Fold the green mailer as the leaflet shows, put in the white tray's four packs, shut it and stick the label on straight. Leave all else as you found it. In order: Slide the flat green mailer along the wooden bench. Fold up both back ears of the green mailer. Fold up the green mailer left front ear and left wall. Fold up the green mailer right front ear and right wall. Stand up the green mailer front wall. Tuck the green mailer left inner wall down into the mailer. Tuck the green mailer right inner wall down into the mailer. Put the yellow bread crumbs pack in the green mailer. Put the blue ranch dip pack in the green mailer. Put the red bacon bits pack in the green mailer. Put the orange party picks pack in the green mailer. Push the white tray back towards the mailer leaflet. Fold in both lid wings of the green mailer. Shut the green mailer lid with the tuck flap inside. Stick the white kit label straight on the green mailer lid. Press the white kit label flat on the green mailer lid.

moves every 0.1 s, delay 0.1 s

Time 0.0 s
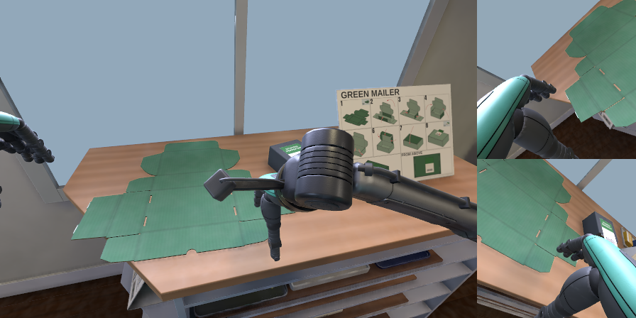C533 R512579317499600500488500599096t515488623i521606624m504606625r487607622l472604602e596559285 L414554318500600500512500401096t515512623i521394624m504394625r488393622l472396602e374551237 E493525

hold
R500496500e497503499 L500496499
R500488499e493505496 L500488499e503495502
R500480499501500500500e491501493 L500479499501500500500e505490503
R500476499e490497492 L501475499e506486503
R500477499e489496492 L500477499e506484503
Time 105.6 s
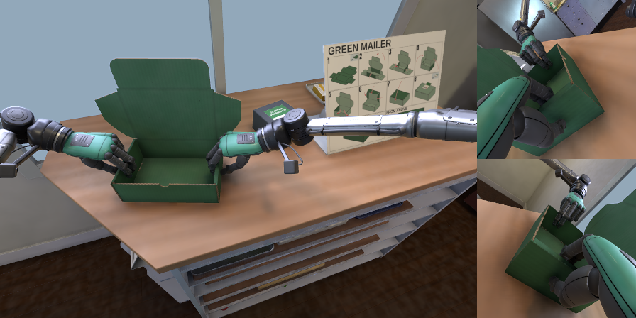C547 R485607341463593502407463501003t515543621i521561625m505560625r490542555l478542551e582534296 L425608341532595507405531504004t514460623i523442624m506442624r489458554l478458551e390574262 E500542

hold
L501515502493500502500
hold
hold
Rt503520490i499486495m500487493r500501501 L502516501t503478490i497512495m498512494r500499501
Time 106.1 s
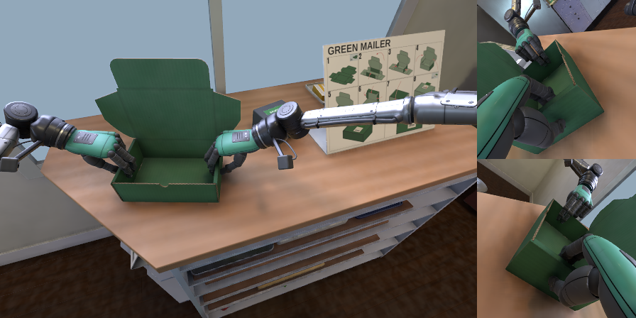C547 R485607341468595503405468500003t515543621i521561625m505561625r490542554l478542551e581532296 L425608341529596506404529502003t515459622i524441625m508441625r489458554l478458551e390574262 E500542

Rt501507497i500495498m500495498 Lt501492497i499504498m499504498r500500501
Rt500499500i500501500m500501500r500499500 Lt500501500i500499500m500499500r500500499l500500501
Rt500499500i500501500r500499500 Lt500501500i501499500r500500499l500500501
Rt500499500i499502500m500502500 Lt500501500i500498500m501498500r500499500l501500500
Rt500498500i499502500m500502500r500501500 Lt500501500i500498500m500498500l501500500
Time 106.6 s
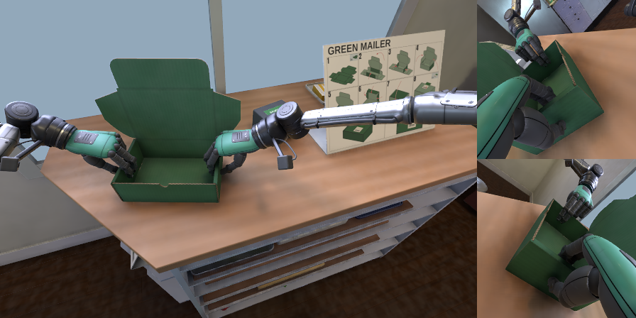C547 R485607341468595504405468500007t515541621i522563625m506563626r490541554l478542551e581532296 L425608341529596505404529502008t514462623i524440625m508440625r489458554l477458552e390574263 E500542

Lt501502500i500497500m500497500r500500501
Lt501502500i500499500
Rt500499500i500498500r499501501 Lt501502500
R498516501496500498500
R498517501496500497500 L501518502
R497518500 Lr499499501
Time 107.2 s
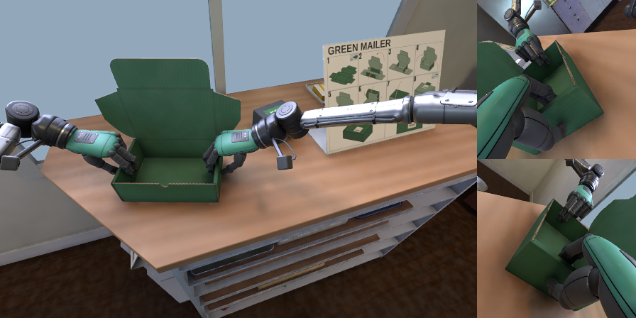C547 R485607341468595504405468501010t515539621i521563625m506564626r490542553l478542551e581531296 L425608341529596504404529502013t515465623i524437625m508436625r490459554l477458551e391574263 E500542

R497519500496499496500 L500519501
R497520500r500501502 L500520501
R496521500495499496500
Ri501499500 L501520501r500499502
R497521500
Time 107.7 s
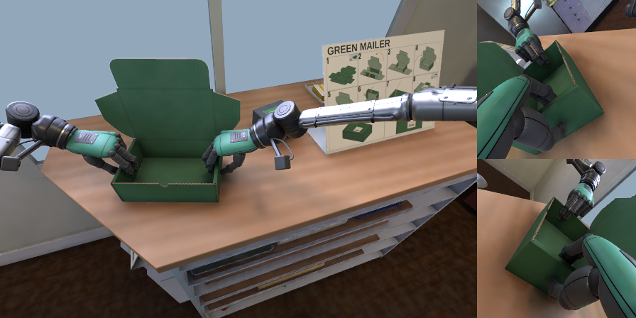C547 R485607342471595505404471501010t515539621i521563625m506564626r490542553l478542551e580530297 L425608342529596505404529502013t515465623i524437625m508436625r489458553l477458551e390574263 E500542

hold
Rr500502503 Lr500498502
L501520501
Ri499499499
hold
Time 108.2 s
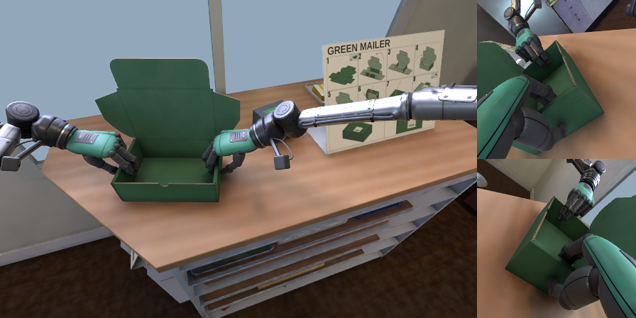C547 R485607342471595505404471501010t515539621i522563625m506564626r490542553l478542551e580530297 L425608342529595505404529502013t515465623i524437625m508436625r489457553l477458551e390574263 E500542

R497520500t500497501i499502500m500502500r499501504 Lt500503502i500501500m498503500r500502513l501503508
R498514500t500491502i501505500m500504500r499500509l500499501 Lt500501502i500504500m498505500
R499505499t500490502i502505500r499500514l501498505 L503519501t500499501m499505500r500501511
R497492499495498499500t500492502i502503500r499501514l501499504 L504517501t500496500i500499500m499500500l501500502
R495477501t500495501l501499506 L504517500t500496500m500499500
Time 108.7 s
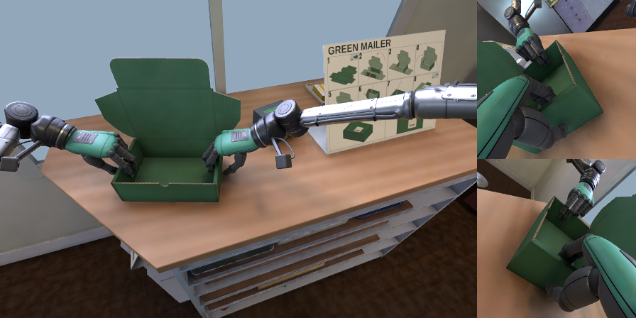C547 R486607340472596503404472501023t515530623i522567625m506568626r490541563l478540554e581528296 L425608341530595505404530502011t515466624i524439625m507440626r490461561l478461559e391574262 E500542

R496463502499501501500t500497501r500500503 L504516500t500496500
R497462502499505503500r501498499l501499503 L504515500t500496500
R497475502500511503500i501500500r501498498l500500502 L505515500t500496500
R497489501500516503500r500499499 L505514500t500493498i499503499m500505498
R497496500501518503500r500500499 L505514500t502479491i498510497m499512495r500499502l501499498
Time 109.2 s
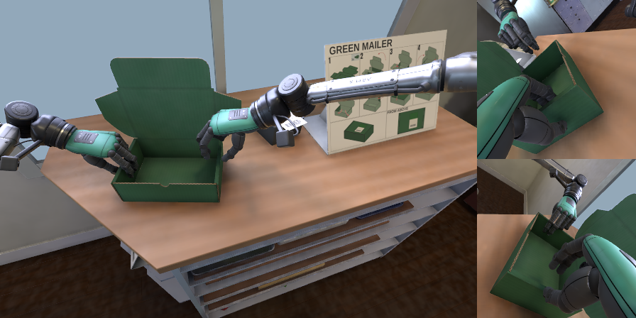C547 R484591339469595506406468512027t515526624i524568625m506568626r490541567l479539559e585517292 L426608341529596504404529502009t515462625i524437625m506439626r490461561l478461559e391574262 E500542

R497497500501518503500r500500499 Lt504467482i498516494m499517491r500498500
R496497500501519503500 Lt505465480i498516494m499517491r500499498l501500497
R496497501501519503500 Lt505464480i498516494m498518491r500499498l501500498
R496497501501519503500 Li497515494r500499498l500500498
R496497500501519503500 Lr500499498l500500498
